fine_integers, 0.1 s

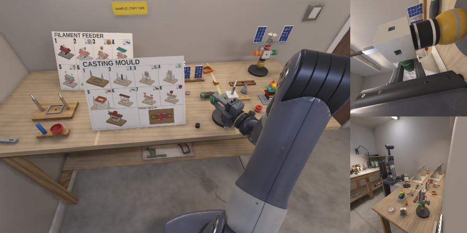R 549 -69 1030, 85 52 4, 5 -1 -100, 28. Base. Head -5 47. Camera 20 146 1510, 68 -6 -73, -9 -100 0
54935,-6878,103004,-14013,7552,-8305,2846,0,0,0,-867,8201

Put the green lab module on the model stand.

54957,-7259,102957,-14014,7546,-8309,95,-1,13,4,-856,8199
